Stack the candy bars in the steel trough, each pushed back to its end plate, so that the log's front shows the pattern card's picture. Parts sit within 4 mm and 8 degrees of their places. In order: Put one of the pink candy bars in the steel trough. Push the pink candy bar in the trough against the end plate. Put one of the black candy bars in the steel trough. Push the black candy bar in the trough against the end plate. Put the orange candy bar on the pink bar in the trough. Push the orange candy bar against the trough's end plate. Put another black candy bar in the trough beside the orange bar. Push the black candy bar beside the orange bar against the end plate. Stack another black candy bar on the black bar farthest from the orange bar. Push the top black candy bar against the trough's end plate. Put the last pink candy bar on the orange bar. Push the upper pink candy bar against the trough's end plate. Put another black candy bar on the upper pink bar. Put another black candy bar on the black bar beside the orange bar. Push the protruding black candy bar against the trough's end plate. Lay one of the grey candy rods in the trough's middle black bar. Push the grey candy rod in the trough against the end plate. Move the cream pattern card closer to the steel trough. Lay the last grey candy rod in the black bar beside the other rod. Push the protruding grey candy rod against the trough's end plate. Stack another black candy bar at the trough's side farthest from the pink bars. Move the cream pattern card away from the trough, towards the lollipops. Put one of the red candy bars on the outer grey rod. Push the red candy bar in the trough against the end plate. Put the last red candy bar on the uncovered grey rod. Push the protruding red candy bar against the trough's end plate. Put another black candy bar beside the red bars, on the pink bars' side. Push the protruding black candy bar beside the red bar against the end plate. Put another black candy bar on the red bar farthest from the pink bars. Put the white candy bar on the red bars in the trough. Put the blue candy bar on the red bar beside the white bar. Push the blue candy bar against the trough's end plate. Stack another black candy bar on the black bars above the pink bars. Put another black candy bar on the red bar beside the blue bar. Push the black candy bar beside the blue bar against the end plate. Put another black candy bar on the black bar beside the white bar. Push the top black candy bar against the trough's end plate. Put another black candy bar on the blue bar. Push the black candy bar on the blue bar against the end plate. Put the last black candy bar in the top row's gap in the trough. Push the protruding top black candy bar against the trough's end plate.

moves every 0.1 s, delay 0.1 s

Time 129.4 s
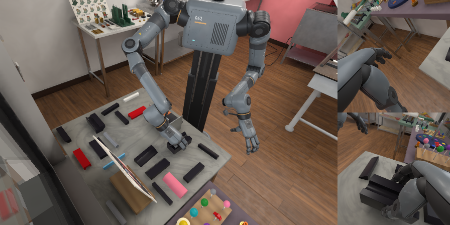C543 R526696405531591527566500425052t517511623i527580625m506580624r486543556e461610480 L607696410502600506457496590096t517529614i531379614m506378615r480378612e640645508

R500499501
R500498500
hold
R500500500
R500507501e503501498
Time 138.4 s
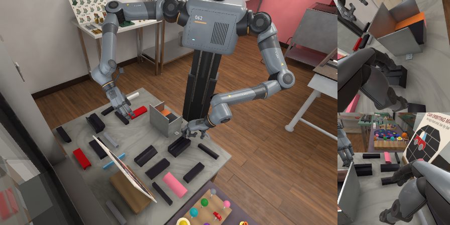C543 R461667431547587515528502404071t517502624i528590625m506590624r487540567e435582522 L543692414501600499598499478071t517497623i528410625m506409625r487460567e643623446

L487500501501519500500
L488500500501519500500
L491501500500518500500
L494501500500517500500
L496500500500515500500
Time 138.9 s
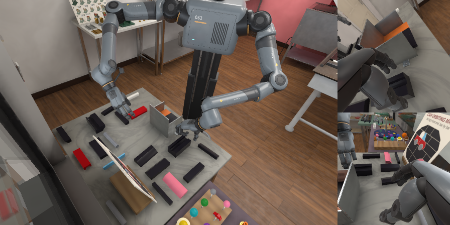C543 R461667431547587515528502404071t517502624i528590625m506590624r487540567e435582522 L536693414500600500583500445071t517497623i528409625m506409625r487460567e630621439

L497500500500512500500
L499500500500508500500
hold
hold
L500509501
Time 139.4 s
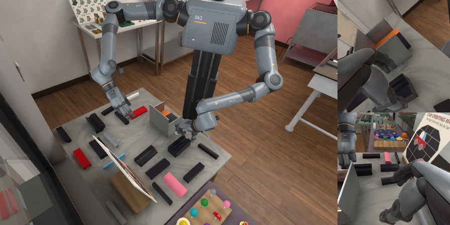C543 R461668431547587515528502404071t517502624i528590625m506590624r487540567e435582522 L535693415500600500571500430071t517497623i528409625m506409625r487460567e624620436

L500518501500499499500
L500521501
L500520501t500496500i500501500m500503500
L500516501t500494500i500503500m500505500
L501511500t500494500m500505500
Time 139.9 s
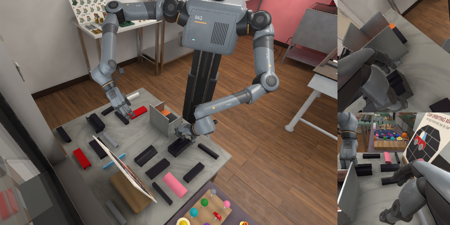C543 R461668431547587515528502404071t517502624i528590625m506590624r487540567e435582522 L535701415501600500572500430070t517496623i528410625m506410625r487460567e620623438

L501506500t500495500i500503500m500505500
Lt500495500i500504500m500505500
Lt500496500m500505500
Lt500501500i500504500m500505500
Lt500501500i500504500m500500499
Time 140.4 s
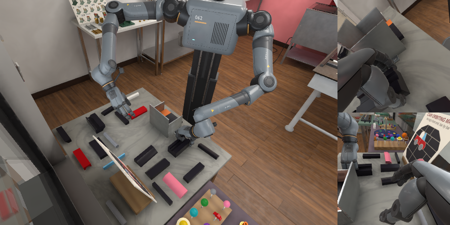C543 R461667431547587515528502404071t517502624i528590625m506590624r487540567e435582522 L535704415500600500572500430057t517489623i527415625m506417625r487460567e619624439

Li500504500m500499500
L500499500i500504500
Lt500494500i500501500m500503500
Lt501482498i500507499m500509498r500500497
Lt502471495i499512498m500514497
Lt502469494i499515498m500515497r500500497
Lt502469494i499517498m500516497r500500497
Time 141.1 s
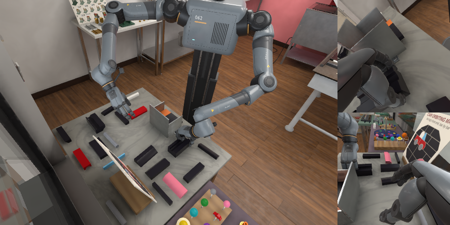C543 R461668431547587515528502404071t517502624i528590625m506590624r487540567e435582522 L535704415501600500572499430053t517488623i527418625m506418624r487460565e619624439

Lr500500497
Lr500500497
Lt503468493r500500497
hold
Lr500499497
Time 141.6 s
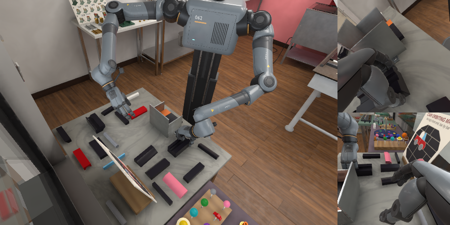C543 R461667431547587515528502404071t517502624i528590625m506590624r487540567e435582522 L535704415500600500572499430052t516488623i527419625m506419625r487460560e619624439

hold
hold
L500488501m500516496r500499499
L500477501
L502471504
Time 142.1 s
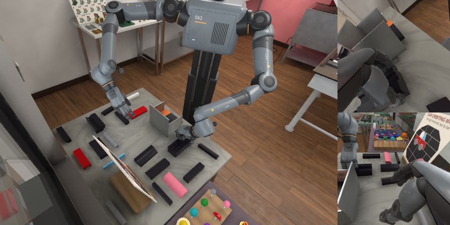C543 R461668431547587515528502404071t517502624i528590625m506590624r487540567e435582522 L535703415500600500572500430052t516488623i527419625m506419625r487458557e620623439

R501499501 L504467510
L506465518500501501500
L508466524
L508467530500501500500e525492500
L507467535e523492501
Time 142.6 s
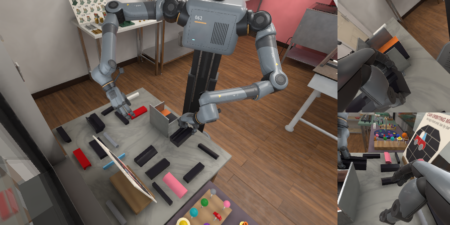C543 R461667431547587515528502404071t517502624i528590625m506590624r487540567e435582522 L537685422500600500571500430052t516488623i527419625m506419625r487458557e631619438

L505470539e520494503
L502473542501501501500
L498479545
L493487547
L487503542500501500500
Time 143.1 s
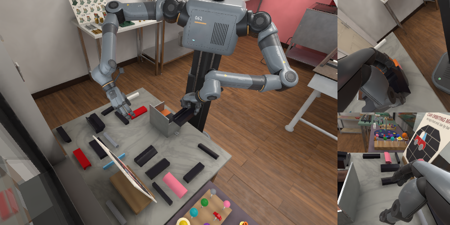C543 R461667431547587515528502404071t517502624i528590625m506590624r487540567e435582523 L539670444500600500570500429052t516488623i527419625m506419625r487458557e641617440

L482518534
L482529520500501501500
L485534506500501501500
L491532496
L495526492t504469494r500499499
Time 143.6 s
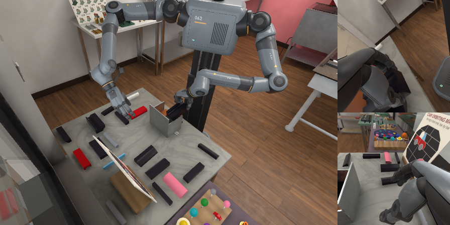C543 R461667431547587515528502404071t517502624i528590625m506590624r487540567e435582523 L531681459501600501569500428052t516488623i527419625m506419625r487458557e633625443

L498514494
hold
hold
hold
hold
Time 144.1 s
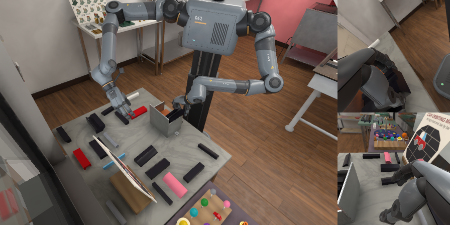C543 R461667431547587515528502404071t517502624i528590625m506590624r487540567e435582523 L529688457500600501569500428052t517488624i527419625m506419625r486457556e631627444

hold
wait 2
L502501500497501503500
L503502499495501505500
L503502500494500506500
L503502499494500506500
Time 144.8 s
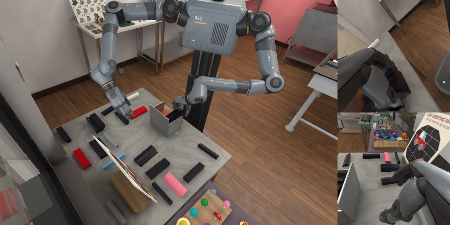C543 R461667431547587515528502404071t517502624i528590625m506590624r487540567e435582523 L530689456497600497568500427052t517488624i527419625m506419625r486457556e633627445

L504504498496501505500
L504505497498501503500
L503504497
L502502498
hold
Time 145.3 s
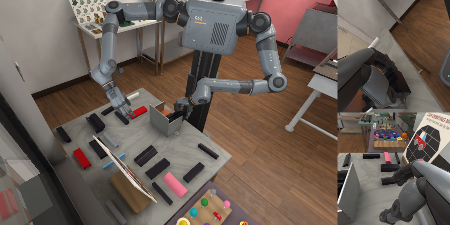C543 R461667431547587515528502404071t517502624i528590625m506590624r487540567e435582523 L531692455490599491568500427052t517488624i527419625m506419625r486457556e637627447

hold
hold
L500501501t501484498i499508499m500508498
Lt500501500i500501500m500501500
L500500500i500499500m500499500
Lt500501500i500498500m500498500
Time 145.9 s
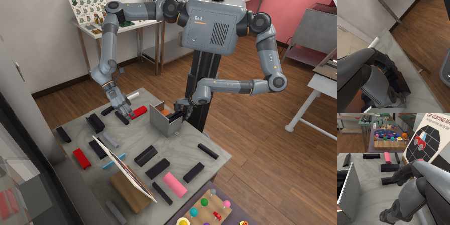C543 R461667431547587515528502404071t517502624i528590625m506590624r487540567e435582523 L531692455490599491568500427054t517489624i527419625m506419625r486457556e637627447

Lt500501500i500497500m500497500
Lt500502500i500497500m500497500
Lt500506500i501494500m500495500r500502504
Lt500504500i500497500m500497500r500503506
Lt500501500r500502507
Lr500501506
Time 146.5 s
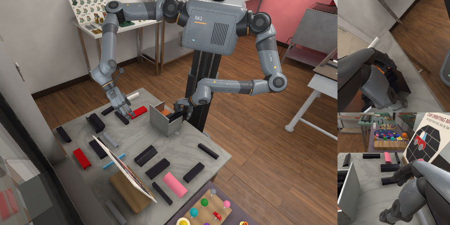C543 R461667431547587515528502404071t517502624i528590625m506590624r487540567e435582523 L531692454490599491568500427066t517495624i527413625m506413625r487459561e637627447

Lr500500505
hold
hold
hold
L504500504499500501500
L512500511497500502500
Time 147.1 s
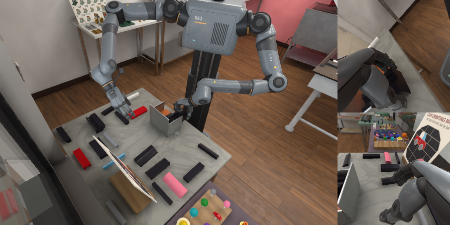C543 R461667431547587515528502404071t517502624i528590625m506590624r487540567e435582523 L531692454490599491568500427065t517494624i527413625m506413625r487460566e637627447

L517500515496500504500
L518500516496500504500
L516500512497500503500
L511501505498500502500
L509504497
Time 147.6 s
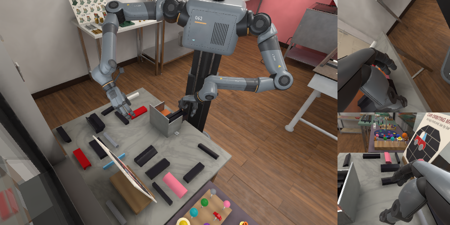C543 R461667431547587515528502404071t517502624i528590625m506590624r487540567e435582523 L539692461484598485568500427065t517494624i527413625m506413625r487460566e648627453

L510506491
L512507488
L511506488
L508505490
L503503493
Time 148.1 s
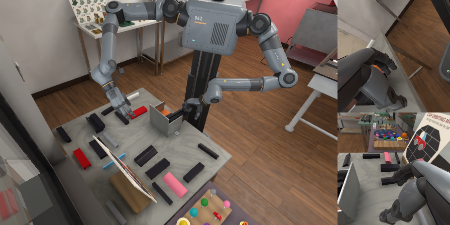C543 R461667431547587515528502404071t517502624i528590625m506590624r487540567e435582523 L545695457483597484568500427065t517494624i527413625m506413625r487460566e652624453

L496501492
L489500489
L486500486
L485500485
L486500486
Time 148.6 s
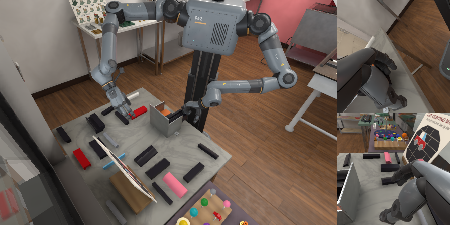C543 R461667431547587515528502404071t517502624i528590625m506590624r487540567e435582523 L542696451483597485568500427065t517494624i527413625m506413625r487460566e648624450

L489500489
L493499493
Lm500500499
L502498502
L507495507
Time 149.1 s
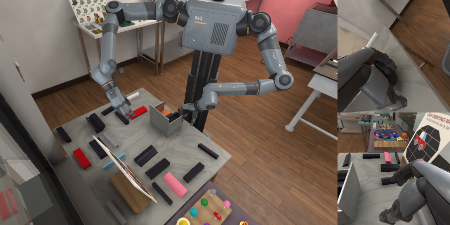C543 R461667431547587515528502404071t517502624i528590625m506590624r487540567e435582523 L537696446484597485568500426065t517494624i527413625m506413625r487460566e643624447

L509489509
L508482508m500500501
L505484505
L502492502
L500498500
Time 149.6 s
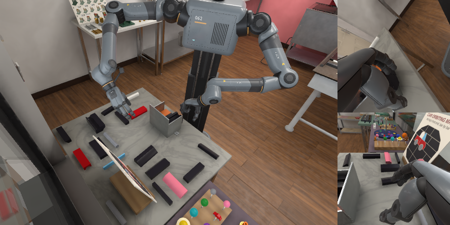C543 R461667431547587515528502404071t517502624i528590625m506590624r487540567e435582523 L541689450483597484568500427065t517494624i527413625m506413625r487460566e648622448

hold
hold
R501496500503498503500 L507495493501499500500t500505500i501494500m500494500
R503492500506496505500 L513488486501497500500t500511500i501489500m500489500
R506488499508495507500 L518484480502496499500t500515499i501485499m500484499
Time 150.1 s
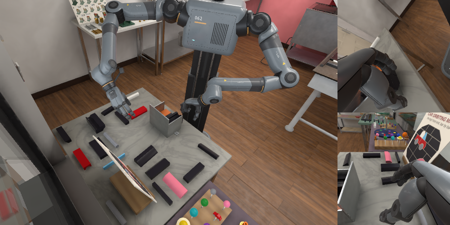C543 R461667431545588517529504404071t517502624i528590625m506590624r487540567e435581522 L542688449484597485568500427066t517495624i527412625m506412625r487460566e650620448

R508485499509494509500 L521483476502496498500t500514498i501487498m500485499
R509481500510493510500 L524481471503494498500i501492499
R510478501511492511500 L527479467504493498500t500505499
R511476502512492512500 L528479465504492497500i500499500m500499500
R512477503511492512500 L528480465504492497500
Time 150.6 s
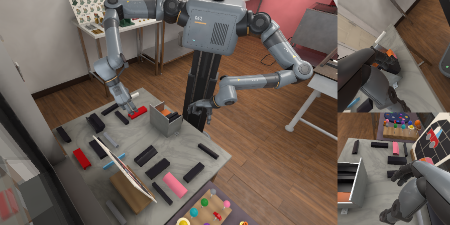C543 R464658432527589538538526411071t517502624i528590625m506590624r487540567e435576517 L554678434488599488575501434096t517512622i529394623m506393624r487460566e659609446

R511480503510492511500 L527483466504492498500
R510483503509493510500 L525486469503494498500
R508487503508494509500 L521489474502496498500
R505491502506495508500 L516491480501497499500
R503495501504497504500 L509495488
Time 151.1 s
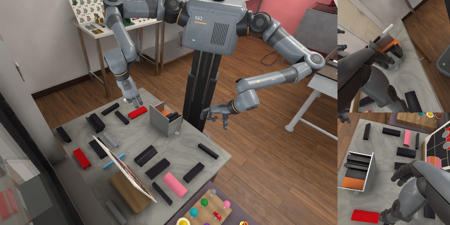C543 R469647434502583555541550424071t517502624i528590625m506590624r487540567e437574509 L568669417493599493583502445096t517513622i529394623m506393624r487460566e665599446

R501498501501499501500e501496496
L500500501
hold
hold
B507500502
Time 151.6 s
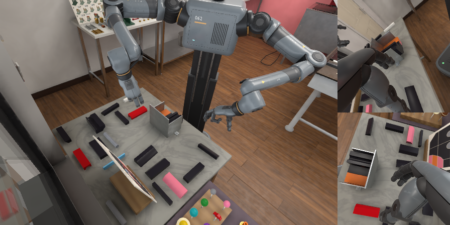C543 R469646434498581558541554426071t517502624i528590625m506590624r487540567e437572507 L571668414493600493584502446096t517513622i529394623m506393624r487460566e665598447

B520500506
L499501497501500500500 B533500511
B544501515
B551501518
B556501518
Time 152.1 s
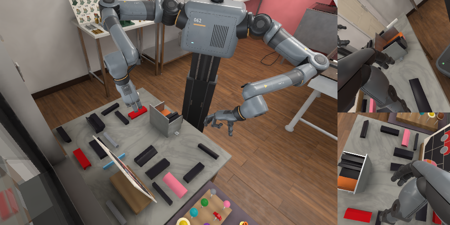C543 R468646421496582557542553427071t517502624i528590625m506590624r487540567e434572492 L570667403493600493585502448096t517513622i529394623m506393624r487460566e664598436

B557501516
B554501516
B547501514
B538501511
B526500506
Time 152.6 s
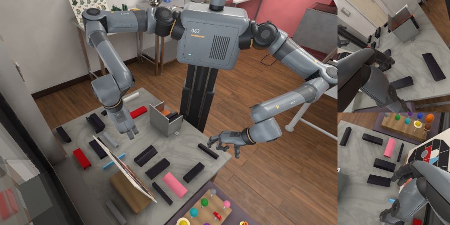C543 R468646384492581558547554430071t517502624i528590625m506590624r487540567e429572454 L571668373494600493588502453096t517513622i529394623m506393624r487460566e662598414

B512500502
B501500496
B495500485
B492500470
L499500501 B490501457
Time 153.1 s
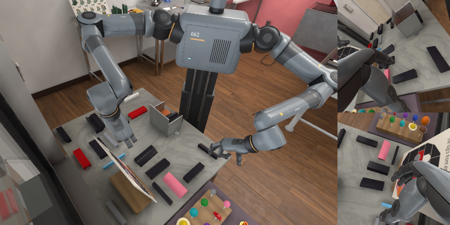C543 R467646378492581558547554430071t517502624i528590625m506590624r487540567e428572448 L569668367494600493588502453096t517513622i529394623m506393624r487460566e660598408

R497501499 B488501446
L497500499 B485501438
B483501432
B482502428
R501498503 B482502426
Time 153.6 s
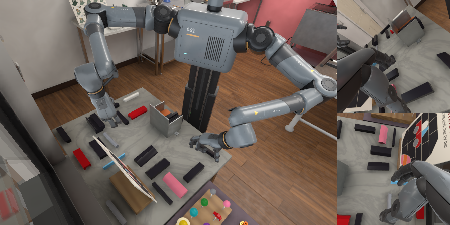C543 R449646406505581558531554422071t517502624i528590625m506590624r487540567e426572483 L547668373493600495577502436096t517513622i529394623m506393624r487460566e645598394

B481502427
B482501431
L500501499 B484501436
B486501442
B488501451
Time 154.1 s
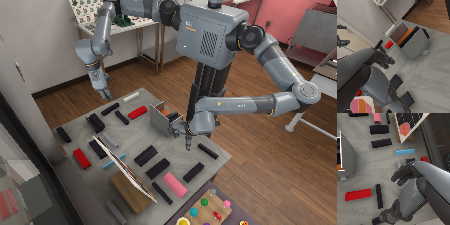C543 R436646448520582554509554416071t517502624i528590625m506590624r487540567e435572528 L521668390492600497556502417096t517513622i529394623m506393624r487460566e621598383

L501500499 B490501463
R501500499 B494501476
R501500497 B497501489
L501501497
L501501498
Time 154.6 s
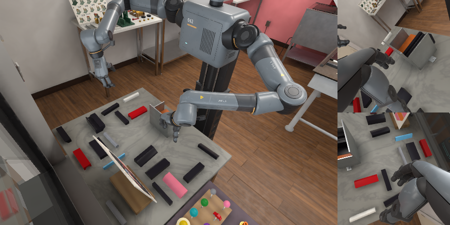C543 R434646468527582551498553415071t517502624i528590625m506590624r487540567e443572547 L511668400491600498545502411096t517513622i529394623m506393624r487460566e609598380

hold
hold
hold
L498505490500498499500 B500500500
L496511477501495497500
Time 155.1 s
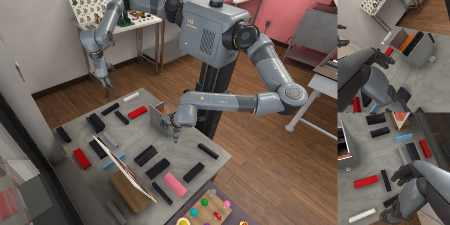C543 R434646467527582551498554416071t517502624i528590625m506590624r487540567e442572546 L512668399491600498546502411096t517513622i529394623m506393624r487460566e610598380

L496517467502494497500
L497522462501494497500
L500525458501494497500
L503525455501494497500
L506524453501494497500
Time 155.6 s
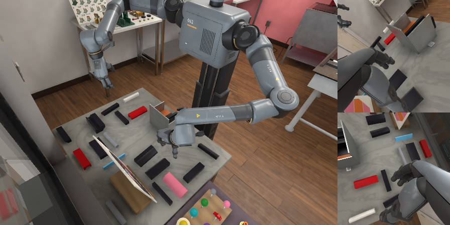C543 R434646467527582551498554416071t517502624i528590625m506590624r487540567e442572546 L511678381497600500555502416096t517513622i529394623m506393624r487460566e604603380

L509523454501494497500
L512522458501494497500
L515522464501495497500
L515522475500496498500
L512519484500497499500
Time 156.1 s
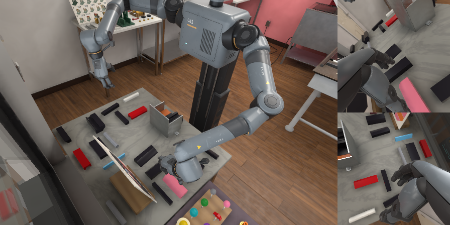C543 R434646467527582551498554416071t517502624i528590625m506590624r487540567e442572546 L516691358503600504563501423096t517513622i529394623m506393624r487460566e594608381

L506511492
hold
L500500500
hold
hold
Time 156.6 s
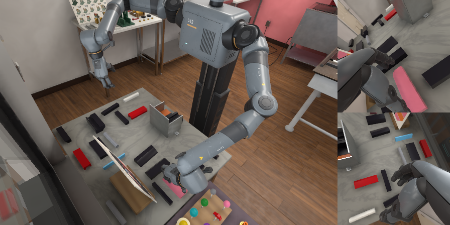C543 R434646467527582551498554416071t517502624i528590625m506590624r487540567e442572546 L519697353503600504565501424096t517513622i529394623m506393624r487460566e591611382

hold
Lt500501500i500498499
Lt500506497i501492496m500496498r500500506
Lt500514493i502486492m500488494r500490529
Lt500521487i502481487m500482488r497453547
Lt500518488i502483486m500481486r494425536
Li501490491m500488490r493425511
